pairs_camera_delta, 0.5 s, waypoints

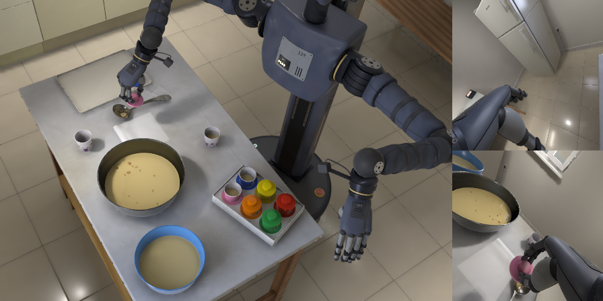R -320 -188 1803, -7 59 81, -67 57 -48, 21, tips 15 27 124, 24 63 126, 6 64 125, -10 43 57, -22 41 52. L 296 224 1339, -7 59 80, 17 -79 59, 96, tips 15 12 123, 21 -106 124, 4 -106 125, -13 -107 122, -28 -104 102. Base. Camera 1522, 8 -59 -80

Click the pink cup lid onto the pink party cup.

R: position x=+128 y=+118 z=-83 rotation rx=+0.7 ry=-7.3 rz=-9.9 grip=-14 thumb thumb_x=+1 thumb_y=+8 thumb_z=-2 index index_x=-1 index_y=-5 index_z=-1 middle middle_x=+0 middle_y=-3 middle_z=-1 ring ring_x=+0 ring_y=-1 ring_z=+0 little little_x=+0 little_y=+0 little_z=+1 | L: position x=+0 y=+0 z=+0 | base forward=+0 left=+0 turn_left=+0.0
